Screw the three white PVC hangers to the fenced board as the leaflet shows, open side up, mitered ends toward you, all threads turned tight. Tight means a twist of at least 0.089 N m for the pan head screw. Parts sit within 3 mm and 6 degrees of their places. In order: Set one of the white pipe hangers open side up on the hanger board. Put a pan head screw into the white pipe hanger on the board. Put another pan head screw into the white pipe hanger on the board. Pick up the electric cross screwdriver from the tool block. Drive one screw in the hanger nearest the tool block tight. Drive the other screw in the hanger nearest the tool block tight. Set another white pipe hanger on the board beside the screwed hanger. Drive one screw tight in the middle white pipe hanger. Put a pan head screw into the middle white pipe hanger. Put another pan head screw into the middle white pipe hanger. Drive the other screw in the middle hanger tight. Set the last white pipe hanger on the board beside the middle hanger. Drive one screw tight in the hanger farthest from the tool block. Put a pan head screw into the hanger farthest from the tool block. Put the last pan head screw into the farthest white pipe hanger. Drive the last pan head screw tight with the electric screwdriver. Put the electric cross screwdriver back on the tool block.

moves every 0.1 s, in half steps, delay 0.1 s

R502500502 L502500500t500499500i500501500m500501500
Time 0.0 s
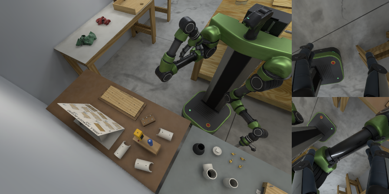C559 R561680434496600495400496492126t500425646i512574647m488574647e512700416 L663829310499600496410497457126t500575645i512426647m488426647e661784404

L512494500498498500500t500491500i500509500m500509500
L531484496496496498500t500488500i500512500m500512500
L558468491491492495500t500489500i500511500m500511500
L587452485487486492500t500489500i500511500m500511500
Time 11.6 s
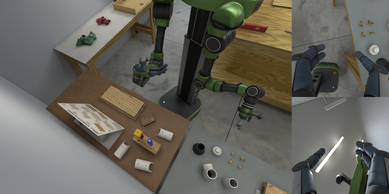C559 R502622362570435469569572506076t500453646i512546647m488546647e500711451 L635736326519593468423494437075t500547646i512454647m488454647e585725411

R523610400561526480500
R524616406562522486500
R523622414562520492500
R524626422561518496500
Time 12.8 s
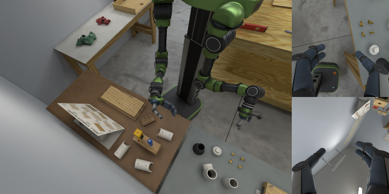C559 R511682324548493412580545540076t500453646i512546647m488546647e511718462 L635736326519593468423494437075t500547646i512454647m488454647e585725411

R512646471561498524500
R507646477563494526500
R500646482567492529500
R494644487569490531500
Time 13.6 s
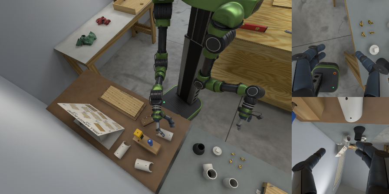C559 R511728318545562436564527572076t500453646i512546647m488546647e510713452 L635736326519593468423494437075t500547646i512454647m488454647e585725411

R462564515561470530500
R461544519553472525500
R467524520542476519500
R473512519530482514500
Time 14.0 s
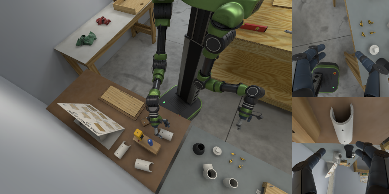C559 R505739321542585467550509586076t500453646i512546647m488546647e506705440 L635736326519593468423494437075t500547646i512454647m488454647e585725411

R482506516521486511500
R487502510515490508500
hold
R496498503
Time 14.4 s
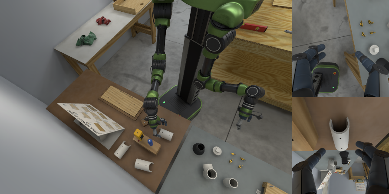C559 R502741323539590481542501591076t500453646i512546647m488546647e504700434 L635736326519593468423494437075t500547646i512454647m488454647e585725411

hold
hold
R499498504
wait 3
R501498504 L501498504
L501496506
R501498506
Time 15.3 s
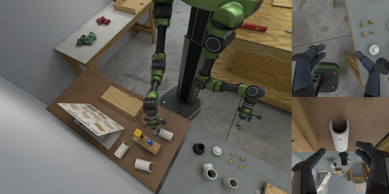C559 R501741323538591482542500591076t500453646i512546647m488546647e504699434 L635736326519593468423494437075t500547646i512454647m488454647e585725411

hold
hold
hold
R500498502
hold
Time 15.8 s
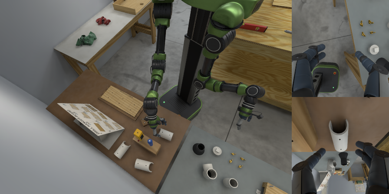C559 R501741324538591482542500591076t500453646i512546647m488546647e504699434 L635735327519593468423494437075t500547646i512454647m488454647e585725411

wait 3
R500510502
R500526502500502500500
R506550501
R512566498
